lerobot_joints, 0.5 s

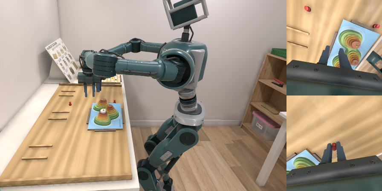R joints 90 7 -102 69 -86 79 60, 518 0 61, 0 -1 -100, 3 -100 1, 14. L joints 101 43 -105 98 97 -81 -8, 477 196 118, 0 0 -100, -88 -47 0, 28. Torso joints 396. Base. Camera 10 1054 574, 18 -89 -42, -97 -24 9
{"right_j1.pos": 89.7, "right_j2.pos": 7.2, "right_j3.pos": -101.7, "right_j4.pos": 69.2, "right_j5.pos": -86.4, "right_j6.pos": 79.1, "right_j7.pos": 59.9, "right_grip.pos": 13, "left_j1.pos": 100.6, "left_j2.pos": 42.6, "left_j3.pos": -105.2, "left_j4.pos": 98.4, "left_j5.pos": 96.7, "left_j6.pos": -81.0, "left_j7.pos": -7.8, "left_grip.pos": 25, "t1.pos": 395.9, "forward.pos": 0.0, "left.pos": 0.0, "turn_left.pos": 0.0}

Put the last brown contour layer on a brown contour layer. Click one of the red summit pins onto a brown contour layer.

{"right_j1.pos": 94.0, "right_j2.pos": -6.4, "right_j3.pos": -99.8, "right_j4.pos": 71.2, "right_j5.pos": -82.9, "right_j6.pos": 81.9, "right_j7.pos": 75.0, "right_grip.pos": 0, "left_j1.pos": 99.0, "left_j2.pos": 41.4, "left_j3.pos": -103.1, "left_j4.pos": 75.8, "left_j5.pos": 98.3, "left_j6.pos": -84.6, "left_j7.pos": -29.7, "left_grip.pos": 25, "t1.pos": 395.7, "forward.pos": 0.0, "left.pos": 0.0, "turn_left.pos": 0.0}
